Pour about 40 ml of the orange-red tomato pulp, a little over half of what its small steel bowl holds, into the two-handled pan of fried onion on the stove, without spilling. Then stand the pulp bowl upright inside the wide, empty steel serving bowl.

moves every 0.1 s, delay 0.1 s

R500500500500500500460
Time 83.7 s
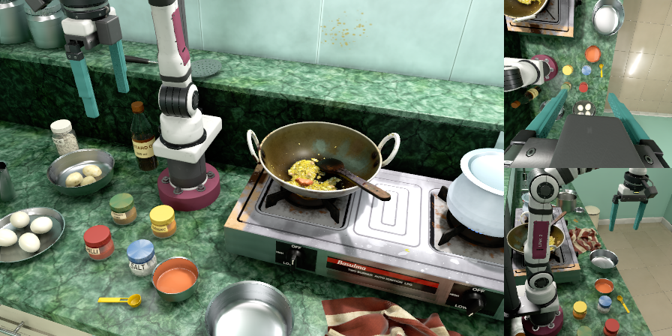C537 R438587413500600500468500405080

R501503500500501500460
R504507499500503500460
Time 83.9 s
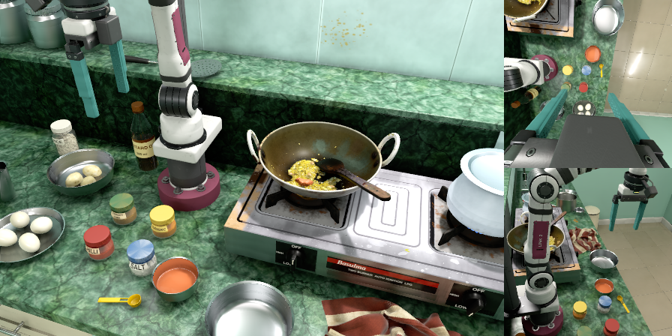C537 R438587413500600500468500405076

R509515498499507501463
R513525496499511502500
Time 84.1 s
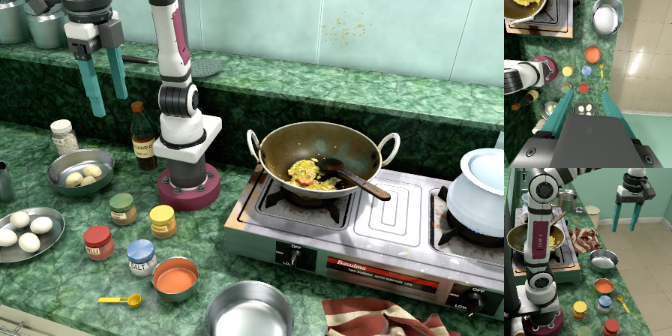C537 R440590413499600500464499407040

R517533495498515502500
R520539494498518501500
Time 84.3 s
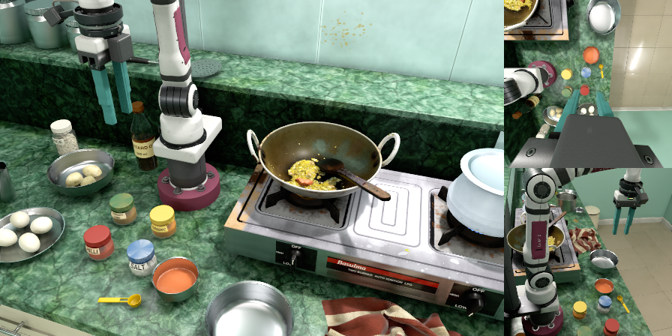C537 R443597412497600499455498411032

R522542494498520501500
R523543494498520502500
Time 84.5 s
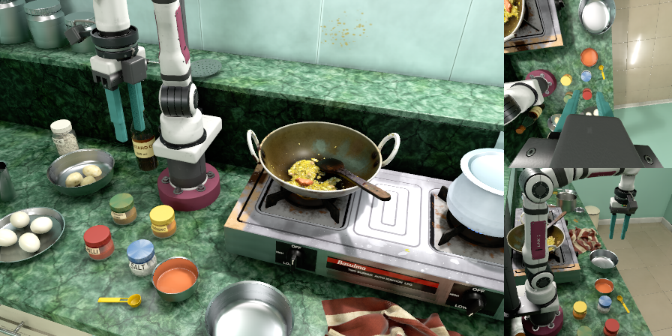C537 R448606411496600498443496418032

R523543494497520502500
R523543493497519502500
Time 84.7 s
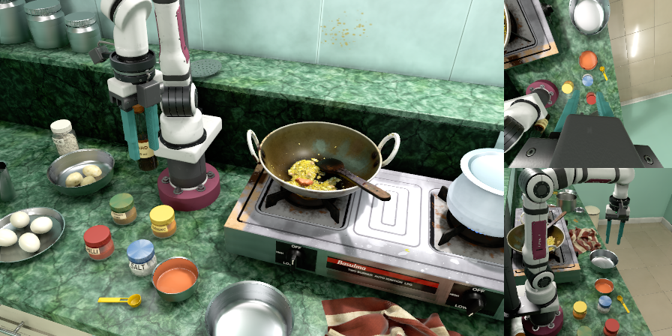C537 R452615409494600497432494427032

R523543493498520501500
R522543494498520501500
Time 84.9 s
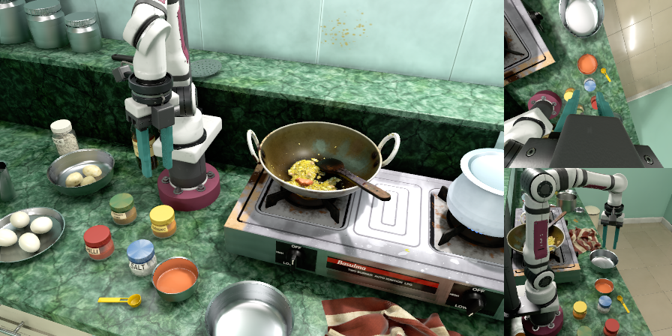C537 R457624408492600497422492438032

R522543494497520501500
R521544494497519502500
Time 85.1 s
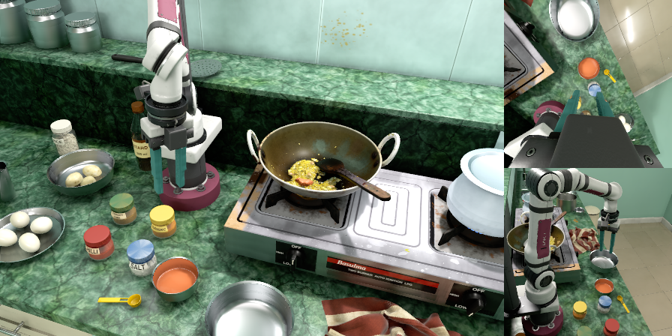C537 R462633407490599497414490450032

R520546494498519502500
R518549494498518501500
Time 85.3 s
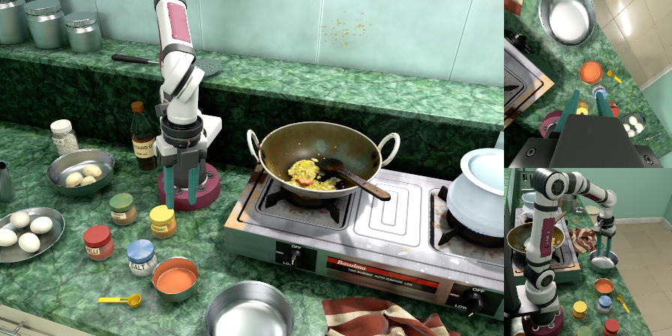C537 R466642406487599497408487462032

R516552495498516501500
R513555495498512500500
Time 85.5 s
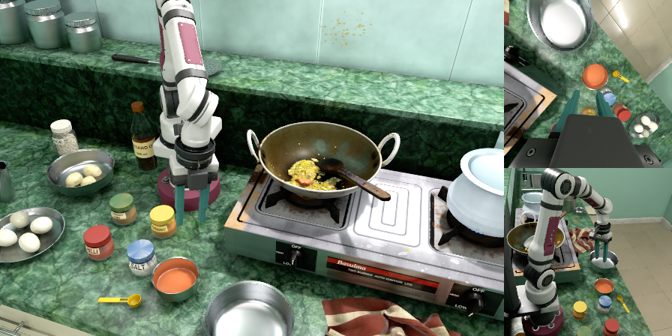C537 R469653405486599498405486473032

R509553495498507500500
R504548497499503500500
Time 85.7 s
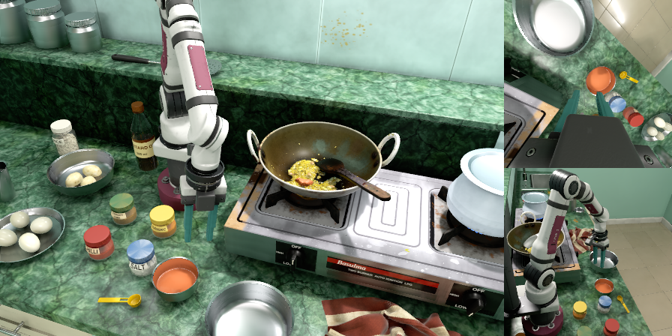C537 R471665404485599497403485479032

R500536498
R498524499
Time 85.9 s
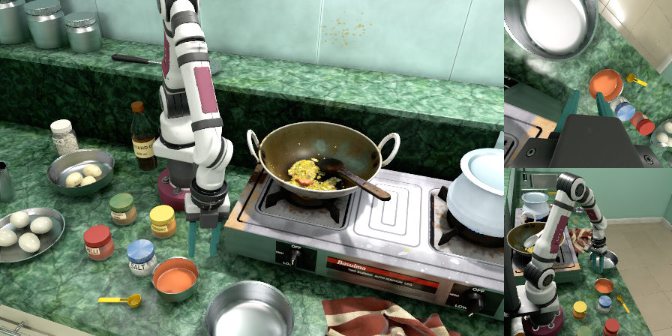C537 R471673403485599498403485480032

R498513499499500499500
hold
